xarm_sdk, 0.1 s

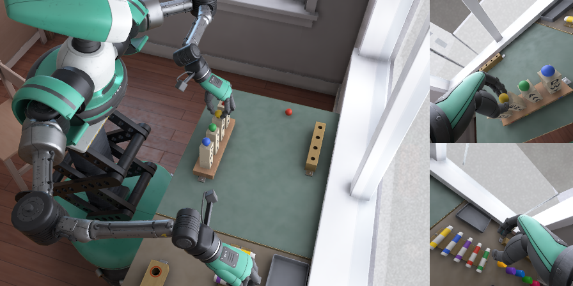R 640 -417 192, 0 0 -100, 100 1 0, 41, tips 16 19 124, 24 75 125, 6 75 125, -10 41 66, -21 39 59. L 435 102 146, 0 1 -100, -100 0 0, 19, tips 15 -29 125, 24 -63 125, 6 -64 125, -10 -41 60, -22 -40 54. Base. Camera 708 -805 1157, -19 60 -78, 95 31 1
right.set_servo_cartesian([640.4, -417.3, 192.1, 179.9, 0.0, 90.5])
right.set_gripper_position(366)
right.move_thumb(15.5, 18.6, 124.4)
right.move_index(24.0, 74.6, 125.3)
right.move_middle(5.9, 75.3, 125.4)
right.move_ring(-10.0, 40.6, 65.9)
right.move_little(-21.1, 39.1, 59.2)
left.set_servo_cartesian([435.4, 102.4, 145.9, -179.9, 0.3, -90.0])
left.set_gripper_position(168)
left.move_thumb(15.0, -29.0, 124.8)
left.move_index(24.2, -62.5, 125.5)
left.move_middle(6.4, -63.6, 124.9)
left.move_ring(-10.0, -41.2, 59.6)
left.move_little(-21.8, -40.5, 53.7)
base.move(0.0, 0.0, 0.0)

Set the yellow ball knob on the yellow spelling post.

right.set_servo_cartesian([640.5, -417.2, 192.0, 179.9, 0.0, 90.5])
right.set_gripper_position(368)
right.move_thumb(15.6, 18.8, 124.4)
right.move_index(24.0, 74.7, 125.2)
right.move_ring(-10.0, 40.6, 66.0)
right.move_little(-20.9, 39.2, 59.1)
left.set_servo_cartesian([435.5, 102.5, 145.3, -179.9, 0.3, -90.0])
left.set_gripper_position(183)
left.move_thumb(14.9, -28.6, 124.4)
left.move_index(24.3, -64.0, 125.4)
left.move_middle(6.4, -65.1, 124.9)
left.move_ring(-10.1, -41.3, 59.5)
left.move_little(-21.2, -40.4, 54.2)
